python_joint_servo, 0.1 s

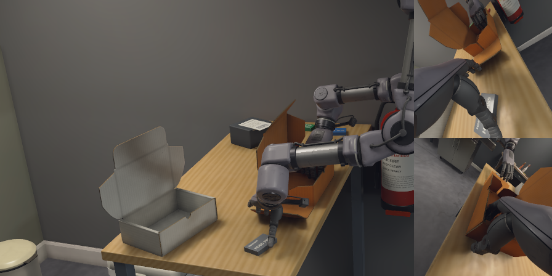R joints 3 -5 79 34 -78 -90, 385 -118 866, 1 4 -100, 12 99 4, 59, tips 15 9 125, 24 83 126, 5 84 125, -14 84 122, -36 85 109. L joints -1 18 81 59 -64 -89, 412 300 879, 19 0 -98, -34 94 -7, 96, tips 15 31 111, 27 -119 115, 5 -124 113, -18 -124 110, -43 -118 90. Torso joints 690. Base. Camera -124 1624 1665, 44 -83 -34, -90 -43 -11
right.servo_j([0.051, -0.095, 1.372, 0.597, -1.365, -1.563])
right.gripper.move(0.059)
right.move_thumb(0.015, 0.009, 0.125)
right.move_index(0.024, 0.083, 0.126)
right.move_middle(0.005, 0.084, 0.125)
right.move_ring(-0.014, 0.084, 0.122)
right.move_little(-0.036, 0.085, 0.109)
left.servo_j([-0.021, 0.322, 1.419, 1.035, -1.114, -1.558])
left.gripper.move(0.096)
left.move_thumb(0.015, 0.031, 0.111)
left.move_index(0.027, -0.119, 0.115)
left.move_middle(0.005, -0.124, 0.113)
left.move_ring(-0.018, -0.124, 0.110)
left.move_little(-0.043, -0.118, 0.090)
torso.move(0.690)
base.move(0.000, 0.000, 0.000)

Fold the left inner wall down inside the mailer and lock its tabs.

right.servo_j([0.055, -0.104, 1.328, 0.570, -1.336, -1.570])
right.gripper.move(0.062)
right.move_thumb(0.015, 0.012, 0.125)
right.move_middle(0.005, 0.094, 0.128)
left.servo_j([-0.038, 0.300, 1.457, 1.046, -1.117, -1.553])
left.move_index(0.028, -0.125, 0.112)
left.move_middle(0.005, -0.125, 0.113)
left.move_little(-0.043, -0.119, 0.090)
torso.move(0.688)
